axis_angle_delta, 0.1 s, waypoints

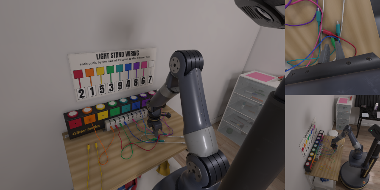R 437 -77 57, -3 -13 -99, -98 21 0, 18. Base. Camera -84 386 712, 73 -49 -49, -53 -85 5

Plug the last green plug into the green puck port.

position: 0.0 0.0 -0.1
base: 0.0 0.1 0.0
